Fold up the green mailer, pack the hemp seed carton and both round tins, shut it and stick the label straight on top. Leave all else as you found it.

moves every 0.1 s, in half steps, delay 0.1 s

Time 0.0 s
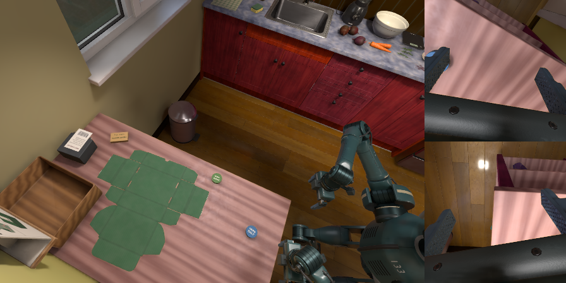C558 R632726328500600500487500401110e677686387 L587729261500600500487500401110e630686201

hold
R500496500 L500496500
R500488500e500488500 L500488500e500488500
R500478500e500476500 L500478500e500476500
R500468500e500466500 L500468500e500466500
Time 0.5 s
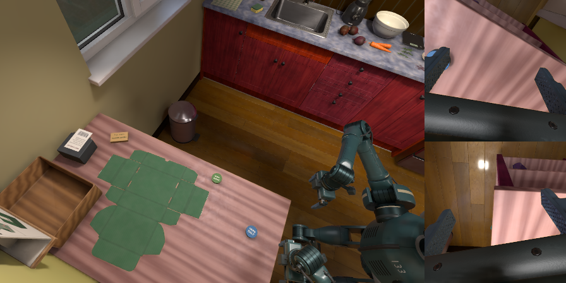C558 R632724328500600500487500401110e677685387 L587727261500600500487500401110e630685201

R500458500e500460500 L500458500e500460500
R500448500e501456498 L500448500e501456503
R500452500e501458498 L500452500e501458503
R500458500e500460500 L500458500e500460500
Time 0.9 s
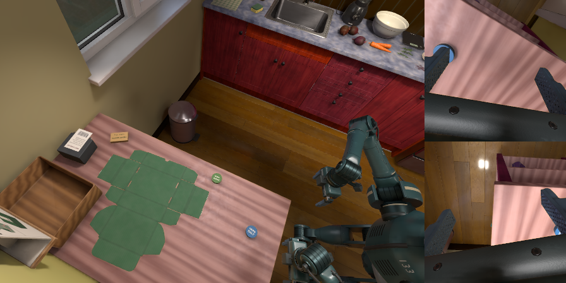C558 R632714328499600500487500401110e677676387 L587717261500600500487500401110e630677201

R500462500e500460500 L500462500e500460500
R500464500e500462500 L500464500e501462498
R500462500e500464500 L500462500e500462500
R500462500e500464500 L500462500e500462500
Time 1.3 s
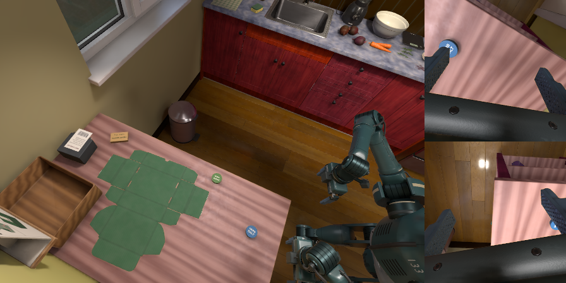C558 R633706328500600500487500401110e677667387 L587710261500600500487500401110e630668202

R500464500e500464500 L500464500e498464499
R500464500e500462500 L500462500e498462499
R500460500e500460500 L500460500e500460500
R500462500e500460500 L500462500e500460500
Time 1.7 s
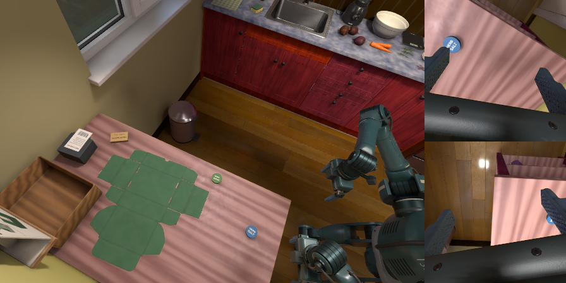C558 R632697328500600500487500401110e677659387 L587700261500600500487500401110e630659202

R500462500e500460500 L500462500e500462500
R500462500e500462500 L500462500e500462500
R500462500e500462500 L500462500e500462500
R500462500e500462500 L500462500e500462500
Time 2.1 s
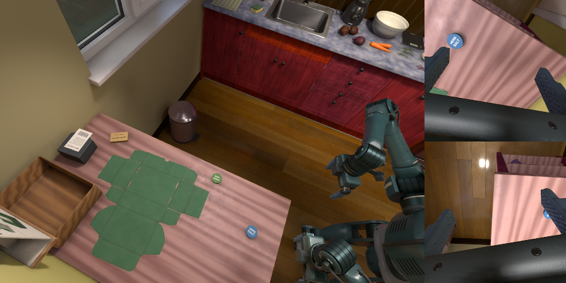C558 R633688328500600500487500401110e677650387 L587691261500600500487500401110e630650202

R500464500e500462500 L500464500e500462500
R500466500e500464500 L500466500e500462500
R500470500e499464502 L500470500e499464497
R500478500e499470502 L500478500e497472496
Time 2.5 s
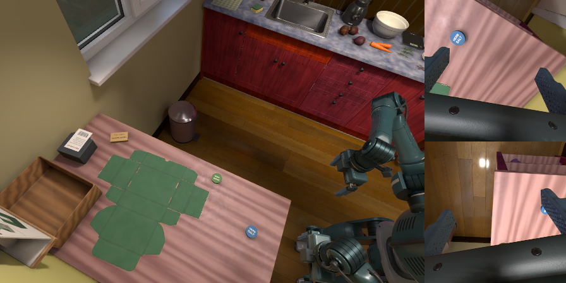C558 R632681328500600500487500401110e677641387 L587684261500600500487500401110e630642202

hold
hold
hold
hold
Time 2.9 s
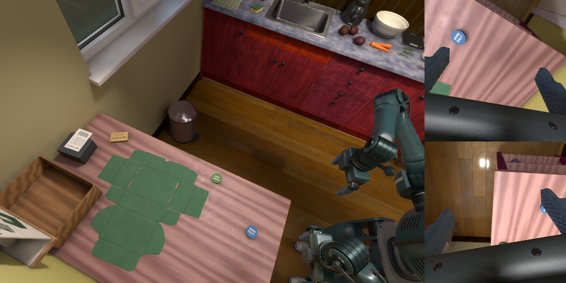C558 R632678328500600500487500401110e677638387 L587682261501600500487500401110e630638201

hold
L500498500
R501500498
R502500492496504500500
R502502481490508497500
R504504473485510495500
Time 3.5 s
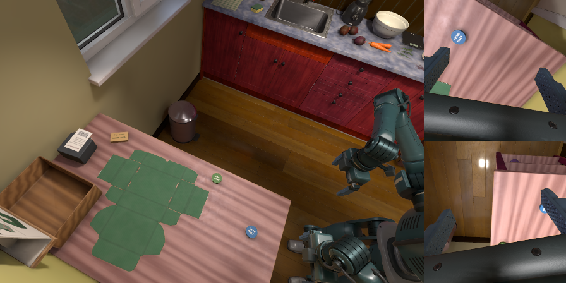C558 R633678327500600498486498401110e677638387 L587681261500600500487500401110e630638201

R507506463478516494500e501504503
R507504452473522492500e503502504
R510500443468526487500e498506504
R511496435464532483500e498510504
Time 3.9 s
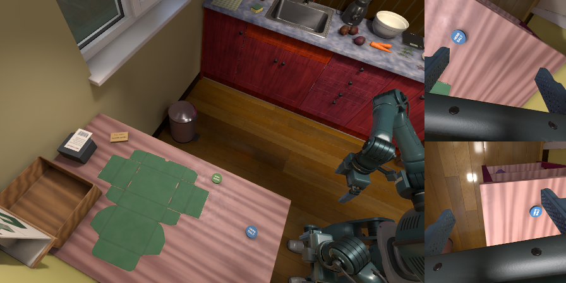C558 R634679319503598483474484405110e677639388 L587681261500600500487500401110e630638201

R510490427459536478500e500510504
R509480425456542472500e499512506
R507470421452548466500e498514508
R500460420449552458500e497514505
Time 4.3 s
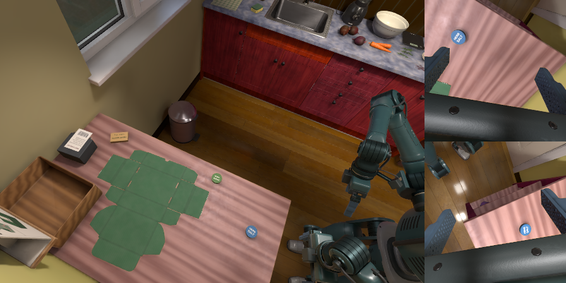C558 R636677303510587452445465424110e676641389 L587681261500600500487500401110e630638201

R492450423449556449500e499514506
R483440430446560441500e499518506
R469432439446564432500e500518509
R454428453444564422500e500518509
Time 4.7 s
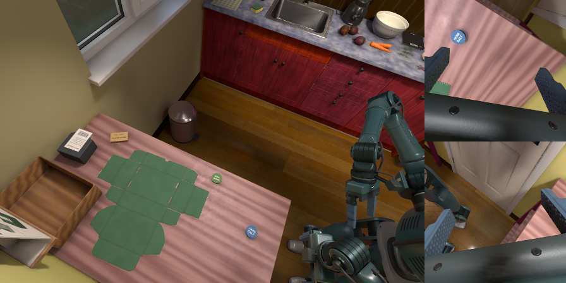C558 R635668288511562422412469463110e676644390 L587681261500600500487500401110e630638201

R439430471443564415500
R423438490441566410500
R410450508440566403500
R401468526439562400500
